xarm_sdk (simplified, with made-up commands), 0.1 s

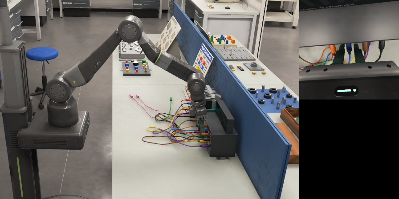R 715 -120 949, 20 1 -98, 7 -100 0, 24. Base. Camera 421 -1662 1786, 3 91 -41, 100 -2 3
arm.set_servo_cartesian([715.1, -120.1, 948.6, 179.9, -11.4, 3.9])
arm.set_gripper_position(182)
base.move(0.0, 0.0, 0.0)

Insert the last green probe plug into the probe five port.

arm.set_servo_cartesian([709.4, -109.3, 969.6, 180.0, -11.3, 5.9])
